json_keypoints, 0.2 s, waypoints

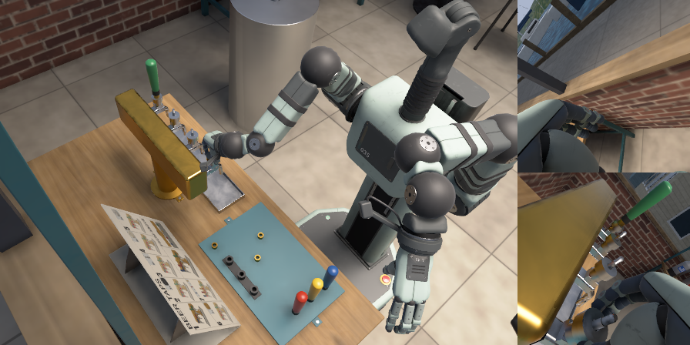R 465 -311 251, -1 -9 -100, -14 -99 9, 31, tips 11 17 105, 20 60 105, 5 60 105, -8 34 48. L 499 303 542, 1 0 -100, -66 -75 0, 81, tips 13 10 103, 18 -89 104, 3 -89 105, -11 -90 102. Base. Camera 862 337 1237, -39 -43 -81, -80 60 7
{"right": {"points": [466.5, -300.2, 370.5, 468.8, -286.0, 248.7, 461.5, -336.1, 253.3], "thumb": [11.2, 16.7, 104.7], "index": [20.5, 60.3, 105.5], "middle": [4.8, 59.9, 105.4], "ring": [-7.7, 34.4, 48.2]}, "left": {"points": [498.6, 302.8, 661.5, 466.2, 265.0, 541.3, 532.7, 340.5, 541.8], "thumb": [12.6, 10.3, 103.3], "index": [17.7, -89.0, 104.3], "middle": [3.4, -89.5, 105.3], "ring": [-10.6, -90.1, 102.1]}, "base": [0.0, 0.0, 0.000]}

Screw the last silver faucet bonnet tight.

{"right": {"points": [464.3, -299.6, 373.7, 464.1, -283.9, 251.8, 464.8, -337.2, 256.6], "thumb": [12.7, 14.2, 104.7], "index": [20.5, 63.4, 105.5], "middle": [4.7, 61.9, 104.9], "ring": [-7.9, 34.2, 48.0]}, "left": {"points": [496.9, 302.8, 662.2, 464.6, 264.9, 541.9, 531.2, 340.4, 542.4]}, "base": [0.1, 0.1, 0.000]}
